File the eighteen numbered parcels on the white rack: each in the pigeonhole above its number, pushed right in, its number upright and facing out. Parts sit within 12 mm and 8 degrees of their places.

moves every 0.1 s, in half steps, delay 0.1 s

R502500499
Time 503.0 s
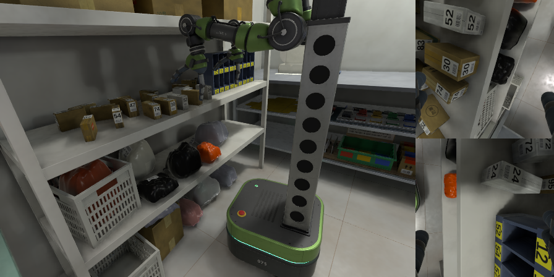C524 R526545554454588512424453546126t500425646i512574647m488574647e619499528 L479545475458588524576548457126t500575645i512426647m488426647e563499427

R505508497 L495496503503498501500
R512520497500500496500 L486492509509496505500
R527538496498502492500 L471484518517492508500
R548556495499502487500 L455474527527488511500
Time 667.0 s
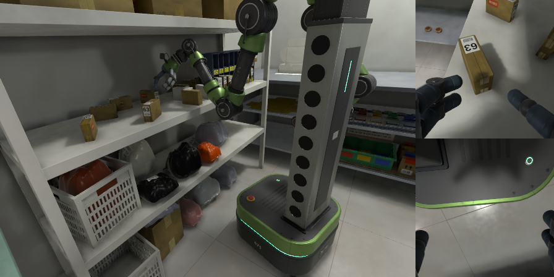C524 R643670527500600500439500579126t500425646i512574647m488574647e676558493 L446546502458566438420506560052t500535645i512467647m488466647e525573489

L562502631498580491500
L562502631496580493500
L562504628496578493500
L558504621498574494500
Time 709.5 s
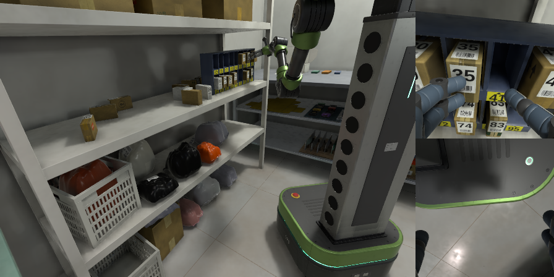C524 R713670479500600500488500599126t500425646i512574647m488574647e724558433 L582529643427534559562500578045t500532645i512470646m488470647e606563529

L511500449496502492500i500498500
L488504428491502489500i500501500
L460510411488500485500
L430512394485500482500
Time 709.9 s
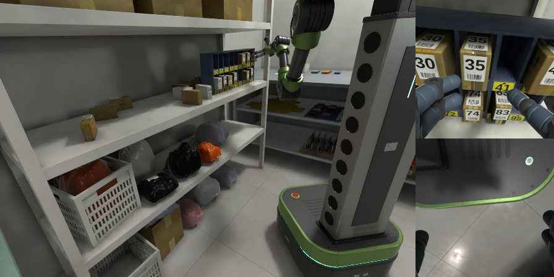C524 R713670479500600500488500599126t500425646i512574647m488574647e724558433 L583529635428538559563500577052t500535646i512464647m488466647e606566525

L409514387484500480500
L395514385483500482500
L391516385483498482500
L388516388484498484500
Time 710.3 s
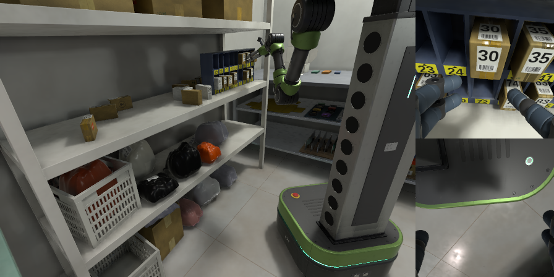C524 R713670479500600500488500599126t500425646i512574647m488574647e724558433 L572532620433549556564500577052t500535646i512465647m488466647e600570518

L386516388484496484500
L385516390486498485500
L385516390486496485500
L387516390487496487500
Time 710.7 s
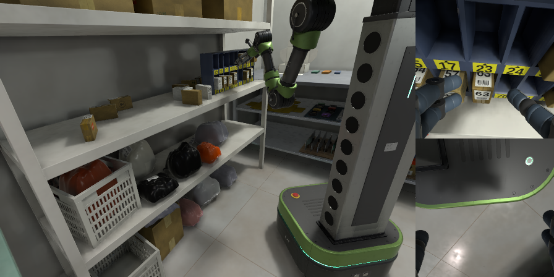C524 R713670479500600500488500599126t500425646i512574647m488574647e724558433 L551535599438561550563501578052t500535646i512466647m488466647e591572511

L388514388487496487500
L390514387489496490500
L392512388492496493500
L397512385495494496500
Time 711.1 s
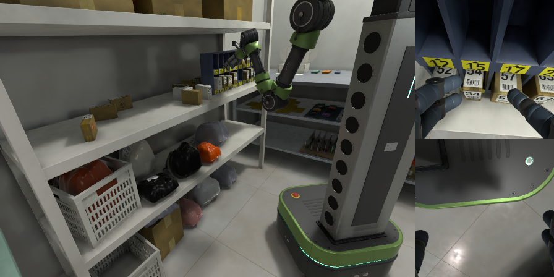C524 R713670479500600500488500599126t500425646i512574647m488574647e724558433 L532538580443569544562501578052t500535646i512466647m488466647e582572505

L400510384496494499500
L401510380498492499500
L402510378499492502500
L402514378501492503500
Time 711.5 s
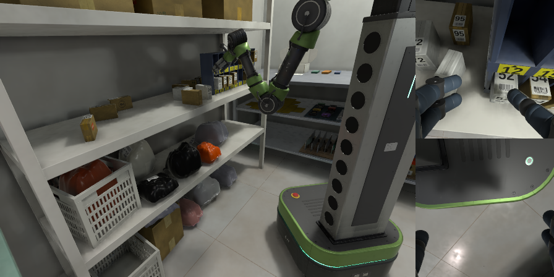C524 R713670479500600500488500599126t500425646i512574647m488574647e724558433 L515540560443571541560502580052t500535646i512466647m488466647e575573497

L402516378503492505500
L403520381504492506500
L407524388
L416530404503494503500
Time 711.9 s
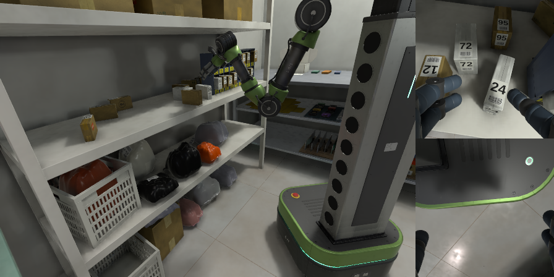C524 R713670479500600500488500599126t500425646i512574647m488574647e724558433 L498543540440569540556501583052t500535646i512466647m488466647e571573488

L428534425504494501500
L448534449
L464528469
L482518485
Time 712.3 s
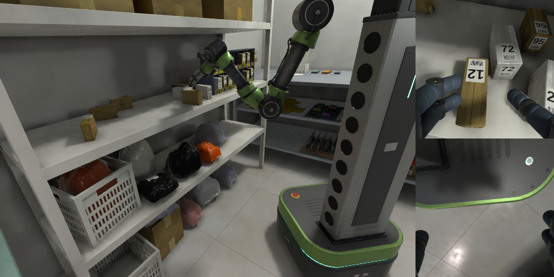C524 R713670479500600500488500599126t500425646i512574647m488574647e724558433 L485549526438567540554500584052t500535646i512466647m488466647e570573482

hold
hold
hold
hold
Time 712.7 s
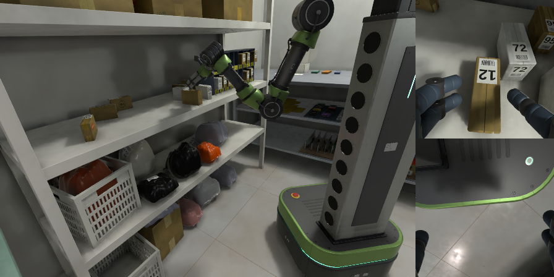C524 R713670479500600500488500599126t500425646i512574647m488574647e724558433 L482551524438567540554500584052t500535646i512466647m488466647e570573481

hold
hold
L503498503
L505498504
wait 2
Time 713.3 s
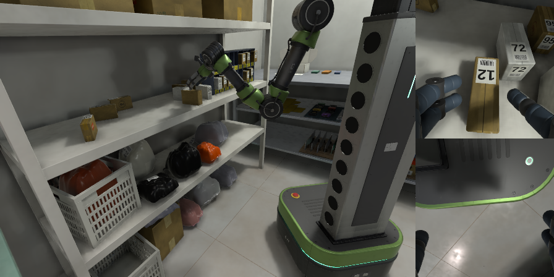C524 R713670479500600500488500599126t500425646i512574647m488574647e724558433 L482551524438567540554500584052t500535646i512466647m488466647e570573481

hold
L497510501
L495524503
L492538506
L492544506
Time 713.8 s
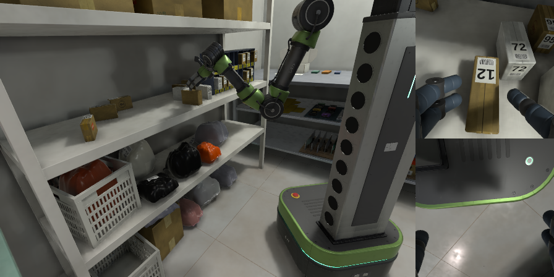C524 R713670479500600500488500599126t500425646i512574647m488574647e724558433 L482553525438567540554500584052t500535646i512466647m488466647e571573481

L494540506
L494534504
L497520503
L499510502
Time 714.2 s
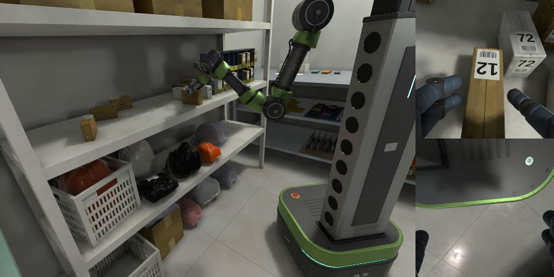C524 R713670479500600500488500599126t500425646i512574647m488574647e724558433 L481560526438567540554500584052t500535646i512466647m488466647e574574481

hold
hold
hold
Lt500495500i500505500m500505500
Lt500494500i500506500
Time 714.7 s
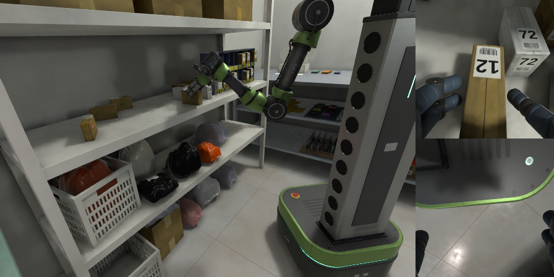C524 R713670479500600500488500599126t500425646i512574647m488574647e724558433 L480561526438567540554500584052t500535646i512466647m488466647e575574481

Lm500505500
Lt500494500i500506500m500506500
Lt500494500i500506500m500506500
Lt500494500i500506500m500506500
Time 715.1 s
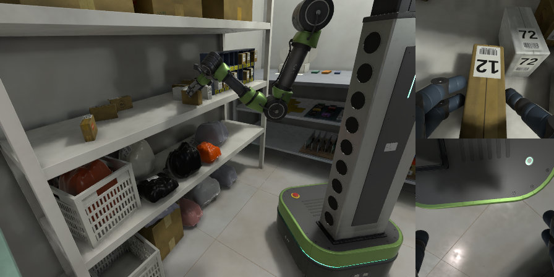C524 R713670479500600500488500599126t500425646i512574647m488574647e724558433 L480561526438567540554500584040t500529646i512471647m488472647e575574481

Lt500498499i500502499m500501499
Lt500494498i500504499m500504499
Lt500490497i500507498m500507498
Lt500488496i500509497m500509497
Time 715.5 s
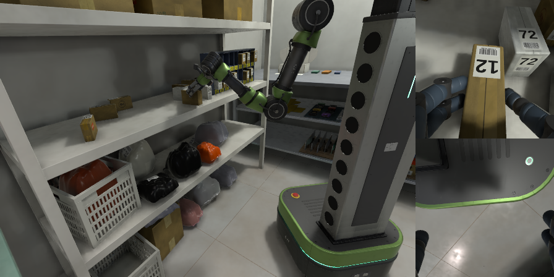C524 R713670479500600500488500599126t500425646i512574647m488574647e724558433 L480561526438567540554500584036t500527646i512474647m488474647e575574481

Lm500509498
hold
Li500509498
Lm500509498
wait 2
L503486499
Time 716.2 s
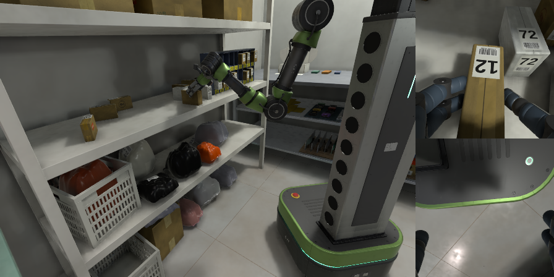C524 R713670479500600500488500599126t500425646i512574647m488574647e724558433 L480561526438567540554500584035t500525645i512474647m488474647e575574481

L501474498502498501500
L500466500502490501500
L498468499500480500500
L494472498500464500500
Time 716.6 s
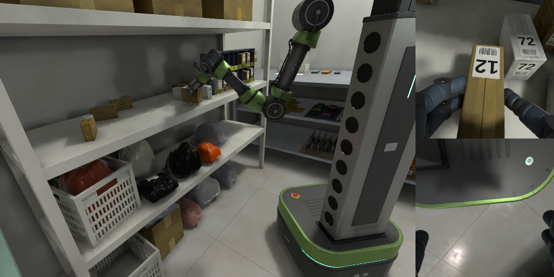C524 R713670479500600500488500599126t500425646i512574647m488574647e724558433 L480558526437567539552500585035t500525645i512474647m488474647e573574481

L491476497500450500500
L487480496500436500500
L485484493498428499500
L484488492499424502500
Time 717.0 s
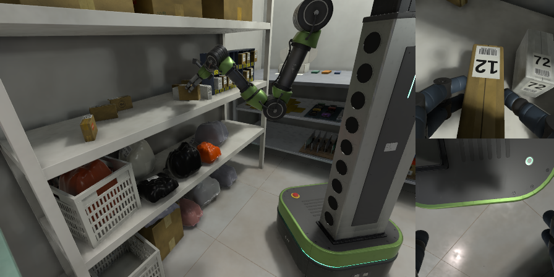C524 R713670479500600500488500599126t500425646i512574647m488574647e724558433 L478554525430568522529500596035t500525645i512474647m488474647e575574483

L482492490499422502500
L480494489499422502500
L480496489500422500500
L481498487499422502500
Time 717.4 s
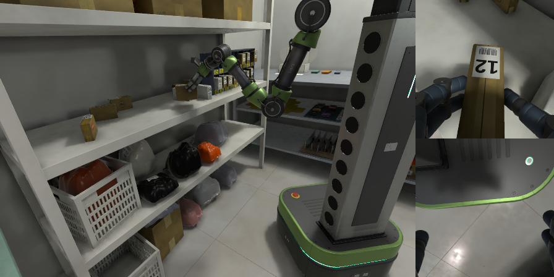C524 R713670479500600500488500599126t500425646i512574647m488574647e724558433 L474553522428568484479500598035t500525645i512474647m488474647e576574488

L483500488499422502500
L483504488499420502500
L485506489499422502500
L487510489499428502500
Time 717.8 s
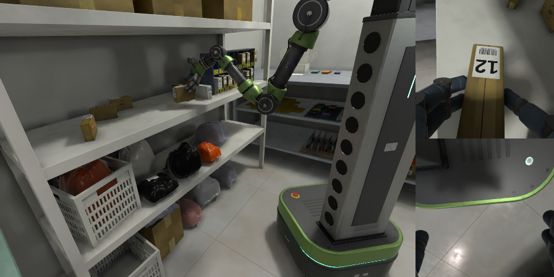C524 R713670479500600500488500599126t500425646i512574647m488574647e724558433 L471554519442568454438500578035t500525645i512474647m488474647e572572496

L488514492499438502500
L492518493499452502500
L496520494499468502500
L501526498499482502500
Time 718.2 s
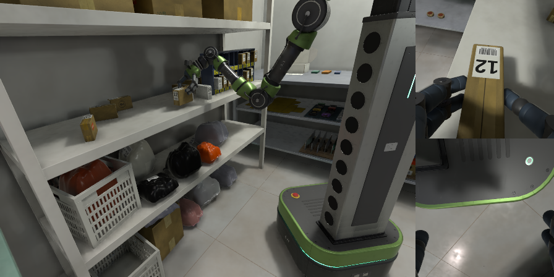C524 R713670479500600500488500599126t500425646i512574647m488574647e724558433 L469557518461567437415500552035t500525645i512474647m488474647e565567503

L503526499
L503520499
hold
L501500498500500500500
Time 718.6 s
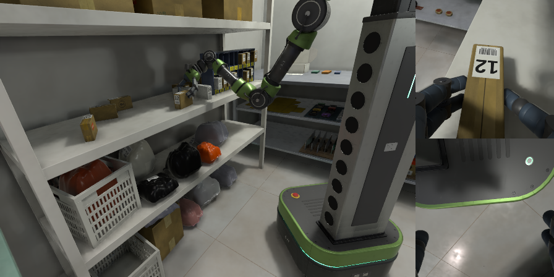C524 R713670479500600500488500599126t500425646i512574647m488574647e724558433 L470561517464567435412500548035t500525645i512474647m488474647e566567503

L503498499
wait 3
Lt500493498i500508498m500508498
Lt500498500i500503500m500503500
Lt500501500i500499500m500499500
Lt500502500i500498500m500498500
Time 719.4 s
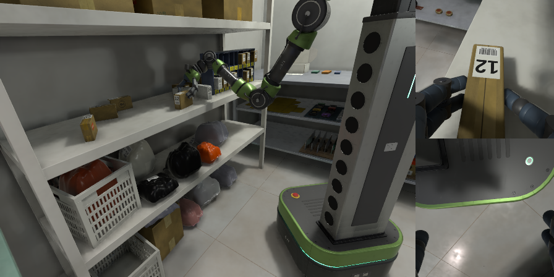C524 R713670479500600500488500599126t500425646i512574647m488574647e724558433 L470561517464567435412500548035t500526645i512474647m488474647e566568503

Lt500503500i500496500m500496500
Lt500504500i500495500m500495500
Lt500506500i500494500m500494500
hold
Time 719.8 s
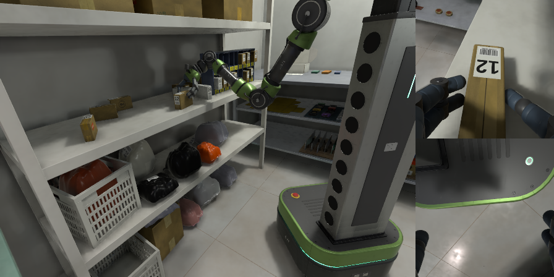C524 R713670479500600500488500599126t500425646i512574647m488574647e724558433 L470561517464567435412500548042t500529645i512470647m488470647e566568503

Lt500504500
hold
L502496501
L503482503
L506464508
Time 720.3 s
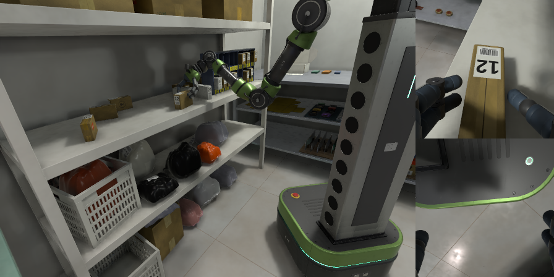C524 R713670479500600500488500599126t500425646i512574647m488574647e724558433 L470561517464567435412500548051t500535645i512466647m488466647e566567503

L509446511
L512440515500504500500
L516446516503514499500
L523456520505526497500
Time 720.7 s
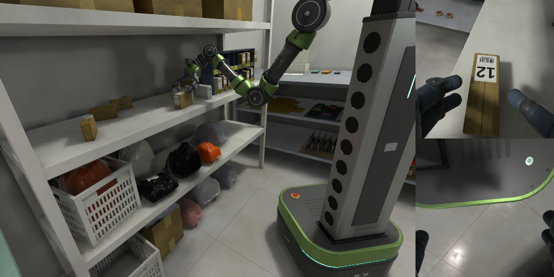C524 R713670479500600500488500599126t500425646i512574647m488574647e724558433 L471553519464567435413500549052t500535645i512466647m488466647e564566506

L536464531508544494500
L551468543511560493500
L565470551513572494500
L574476557515580494500
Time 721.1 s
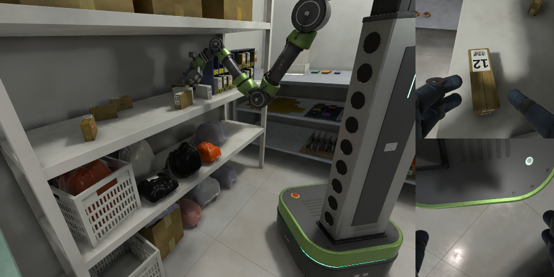C524 R713670479500600500488500599126t500425646i512574647m488574647e724558433 L476547526451571450428499570052t500535645i512466647m488466647e566567505

L579482560515582494500
L582488564515584492500
L585492567515584492500
L587494567515584494500
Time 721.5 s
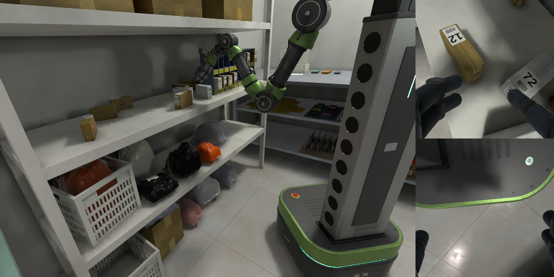C524 R713670479500600500488500599126t500425646i512574647m488574647e724558433 L489544537437576483468494595052t500535645i512466647m488466647e572571500

L587494567514584496500
L589496568514584496500
L589496568516582497500
L586496565515576499500
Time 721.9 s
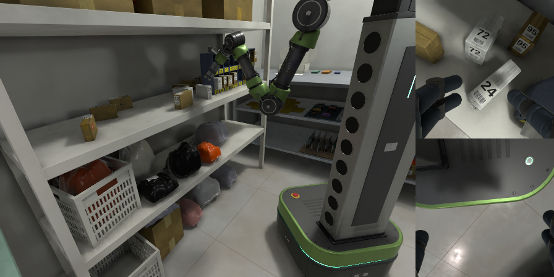C524 R713670479500600500488500599126t500425646i512574647m488574647e724558433 L502543548438577516510488599052t500535645i512466647m488466647e576573495

L578496558515566501500
L567498546513554500500
L550498534511540499500
L535498522508528501500
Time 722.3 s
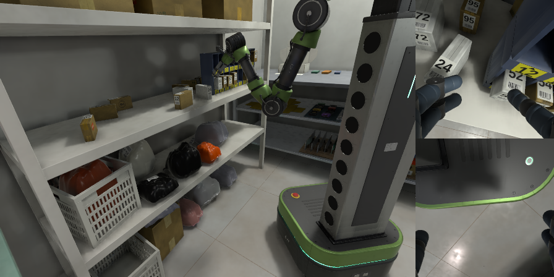C524 R713670479500600500488500599126t500425646i512574647m488574647e724558433 L517543559451574547550480584052t500535645i512466647m488466647e578574492

L519498513
L509500505502508501500
hold
hold
